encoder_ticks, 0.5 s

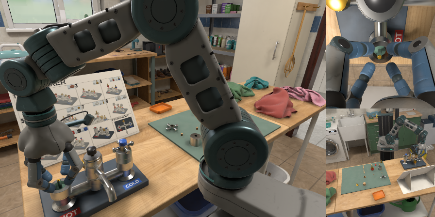R joints -34 -33 22 98 0 60 -88, 358 455 115, 0 0 -100, -90 44 0, 36, tips 0 -27 157, 27 0 157, 0 27 157, -27 0 157. Torso joints 571. Base. Camera -80 326 478, 87 -28 -41, -30 -95 2
1663,1676,2301,3168,2053,2725,1051,36,0,-27,157,27,0,157,0,27,157,-27,0,157,571,0,0,2048

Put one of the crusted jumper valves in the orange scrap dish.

1666,1673,2304,3179,2052,2707,1052,27,0,-23,157,23,0,157,0,22,157,-22,0,157,571,0,0,2048
